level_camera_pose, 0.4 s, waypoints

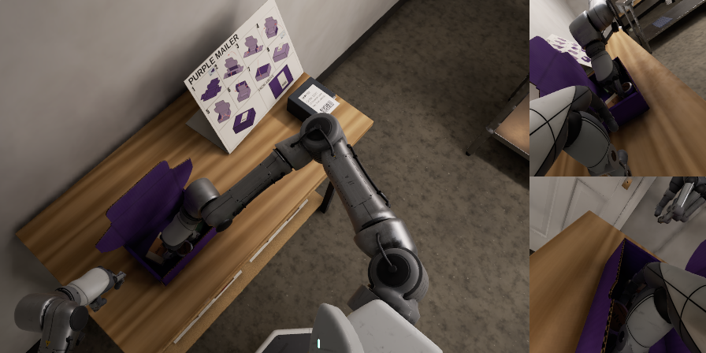R -213 1291 381, 0 100 0, -78 0 -62, 29, tips 14 19 123, 17 79 124, 7 49 67, -11 47 60. L -370 1186 228, 0 100 0, -59 0 -81, 17, tips 16 -27 122, 18 -74 123, 7 -47 80, -11 -44 71. Base. Camera 1303, 2 90 43, 100 -2 0
R447823345500600500422500438029t500500500i500500500m500500500r500500500 L407797307500600500441500419017t500500500i500500500m500500500r500500500 B500500500

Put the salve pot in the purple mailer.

R447819345499600499419499442037t498494505i499507502m500499503r500499502 Lm500501501
